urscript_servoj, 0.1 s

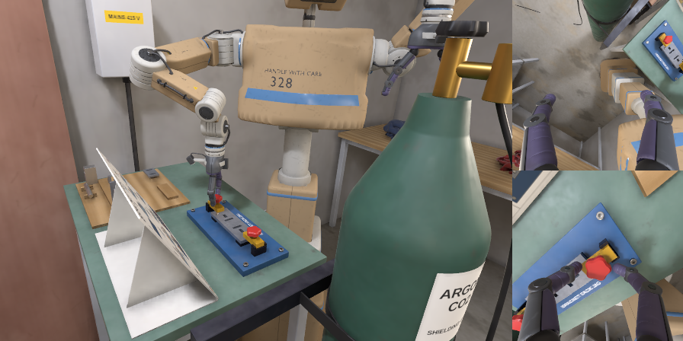R joints 83 33 -119 124 -65 -23 -7, 253 -235 81, 0 0 -100, -100 -7 0, 47, tips 0 -32 146, 0 32 147. L joints -17 146 48 119 -69 52 -107, 295 285 454, 0 0 -100, 0 -100 0, 126, tips 0 75 146, 0 -74 147. Torso joints 664. Base. Camera 1123 41 560, -91 -15 -39, -18 98 4
servoj([1.4424, 0.5700, -2.0743, 2.1583, -1.1334, -0.4053, -0.1139]) # right
rq_move(160) # right
set_thumb([0.000, -0.032, 0.146]) # right
set_index([0.000, 0.032, 0.147]) # right
servoj([-0.2978, 2.5519, 0.8400, 2.0832, -1.2090, 0.9088, -1.8671]) # left
rq_move(0) # left
set_thumb([0.000, 0.075, 0.146]) # left
set_index([0.000, -0.074, 0.147]) # left
set_torso([0.664])
set_base([0.000, 0.000, 0.0000])

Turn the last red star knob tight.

servoj([1.4691, 0.5532, -2.1172, 2.1546, -1.0947, -0.3965, -0.6256]) # right
rq_move(159) # right
servoj([-0.2993, 2.5507, 0.8404, 2.0855, -1.2076, 0.9064, -1.8649]) # left
set_base([0.000, 0.000, -0.0001])
